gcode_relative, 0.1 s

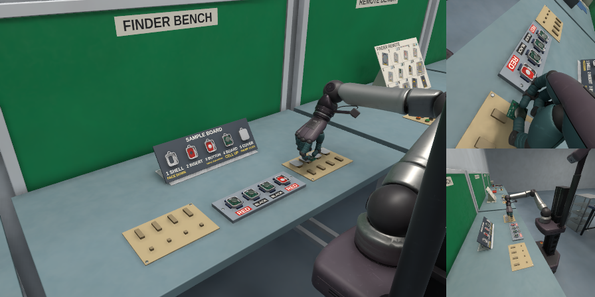R 434 -163 54, 0 -1 -100, -2 100 -1, 7, tips 17 31 107, 18 62 108, 6 44 68, -10 41 60, -21 40 54. Base. Camera -222 682 625, 72 -53 -46, -60 -80 -1

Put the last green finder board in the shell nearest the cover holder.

G91 G1 X1.3 Y23.9 Z-2.0 A0.0 B0.0 C0.0 S3.1
